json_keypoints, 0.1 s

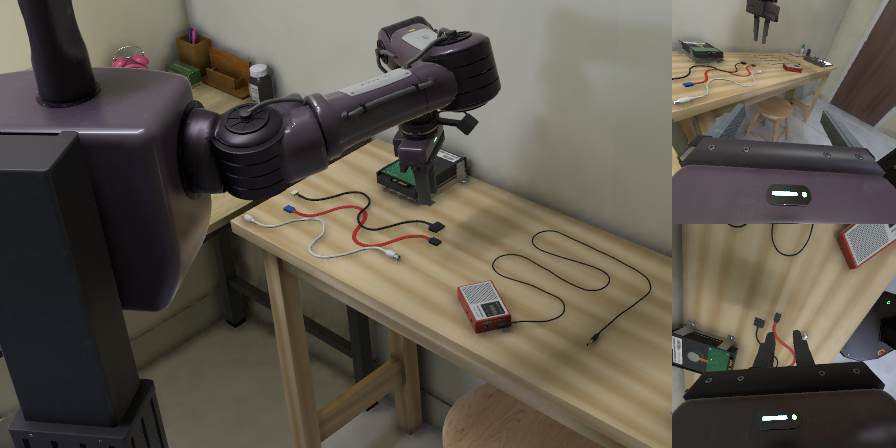R 514 -368 870, 4 -5 -100, -99 15 -4, 25. L 370 69 839, 3 -99 -17, -99 -5 15, 110. Camera -1105 -645 1879, 81 22 -54, 20 -97 -10
{"right": {"points": [509.4, -362.3, 989.5, 536.2, -371.2, 870.7, 491.5, -364.6, 868.7]}, "left": {"points": [366.8, 187.6, 859.0, 306.2, 65.7, 848.8, 434.5, 72.8, 829.4]}}

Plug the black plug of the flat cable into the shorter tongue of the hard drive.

{"right": {"points": [527.3, -354.7, 977.8, 549.5, -368.7, 858.5, 506.4, -355.2, 857.5]}, "left": {"points": [366.7, 187.8, 858.8, 306.1, 66.0, 848.6, 434.5, 73.1, 829.4]}}
